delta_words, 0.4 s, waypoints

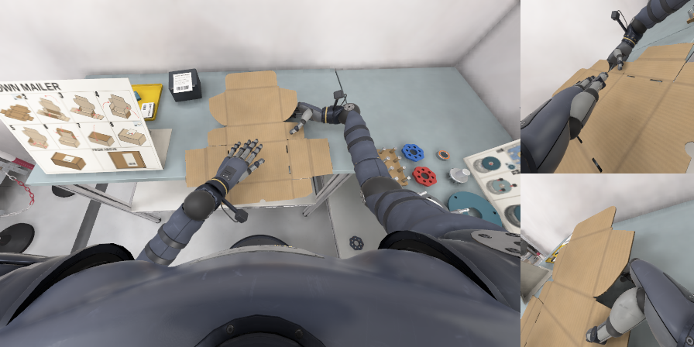R 101 547 491, -86 37 -36, -36 7 93, 96, tips 15 -9 123, 21 104 124, 4 106 125, -13 107 122, -28 104 102. L -45 554 275, 23 89 40, -43 46 -78, 30, tips 56 -104 74, 26 -144 97, 4 -153 102, -17 -142 102, -40 -122 85. Base. Head -2 64. Camera 1448, 0 90 44, 100 0 0

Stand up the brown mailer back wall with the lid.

R right 1 tipaway 0 close 1t499501500i500494502m500500500r500500500l500500500 L right 21 down 50 near 28 tipnear 12 ccw 9 tipleft 6 open 1t501500500i500501500m500500500r500497496 B500500500
